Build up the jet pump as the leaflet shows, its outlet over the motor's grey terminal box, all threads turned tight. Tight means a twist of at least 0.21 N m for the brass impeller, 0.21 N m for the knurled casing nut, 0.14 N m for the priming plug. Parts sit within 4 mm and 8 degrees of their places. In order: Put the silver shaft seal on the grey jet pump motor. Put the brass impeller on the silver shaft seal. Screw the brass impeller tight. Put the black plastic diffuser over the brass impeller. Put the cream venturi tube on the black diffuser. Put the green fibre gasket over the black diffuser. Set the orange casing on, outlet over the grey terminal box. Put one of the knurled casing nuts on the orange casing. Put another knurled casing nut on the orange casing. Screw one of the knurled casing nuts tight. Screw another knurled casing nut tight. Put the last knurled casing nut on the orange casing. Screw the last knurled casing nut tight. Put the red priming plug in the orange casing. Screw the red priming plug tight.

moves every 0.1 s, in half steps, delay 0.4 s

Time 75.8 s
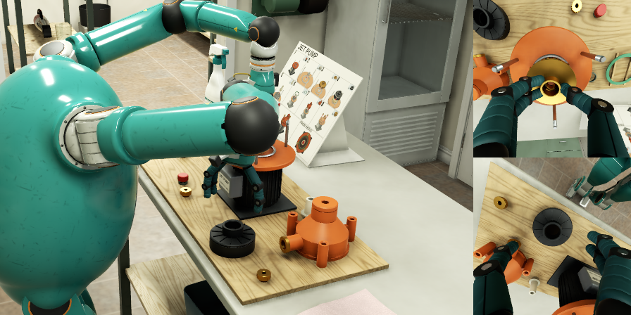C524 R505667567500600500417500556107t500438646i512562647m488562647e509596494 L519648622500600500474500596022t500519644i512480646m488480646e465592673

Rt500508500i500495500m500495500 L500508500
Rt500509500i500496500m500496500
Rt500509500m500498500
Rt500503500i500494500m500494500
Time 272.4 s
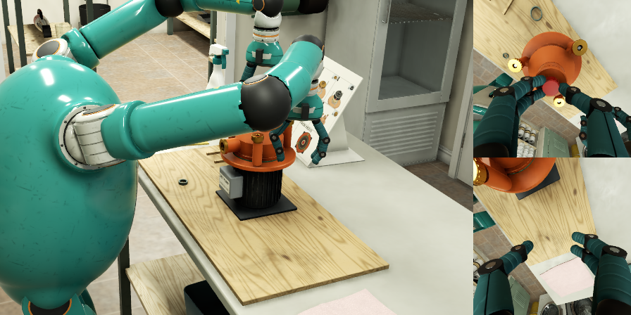C524 R540645578500600500600500505059t500461645i512538647m488537647e514591509 L520630620500600500586500449018t500518644i512483646m488483646e461579666

L500500500500610500500e504510501
L498502500500608500500
L498500500500606500500
L500502500500600500500
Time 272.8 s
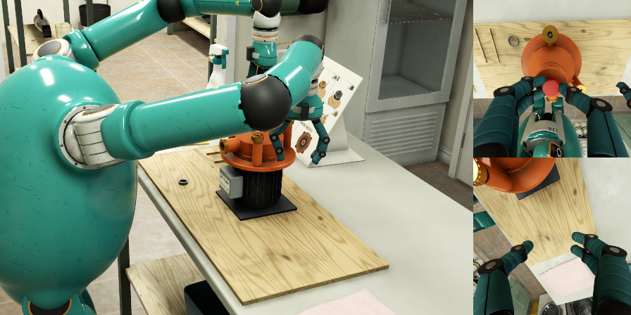C524 R540645578500600500600500505059t500461645i512538647m488537647e514591509 L520630620500600500523500403018t500518644i512483646m488483646e463583668

L502502500500590500500
L504500497500578500500m500520491
L505500493500568500500i500526488m500517492
L505500491498558500500
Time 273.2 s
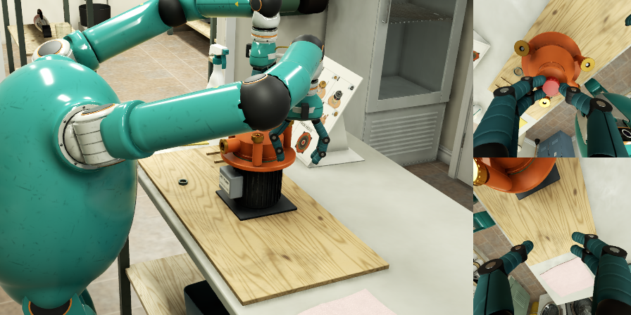C524 R540645578500600500600500505059t500461645i512538647m488537647e514591509 L520630620500600500448500415017t500518644i512483646m488485645e464586668

L506500489498548500500i500528488m500512494
L506500487498536500500
L506500485498526500500i500529487m500509495
L505500483498516500500
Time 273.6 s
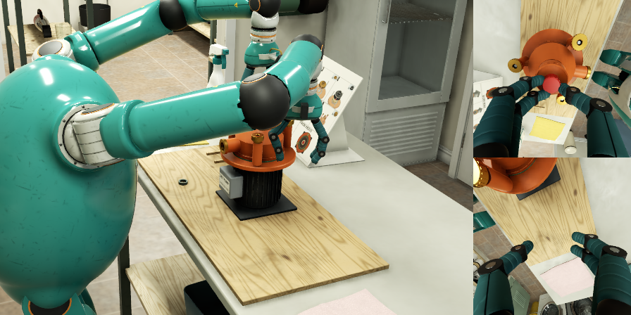C524 R540645579500600500600500505059t500461645i512538647m488537647e514591509 L519630622500600501412500453014t500517644i512481646m488491644e465588669

Lm500506497
hold
hold
Lt500485494i500516495m500503499
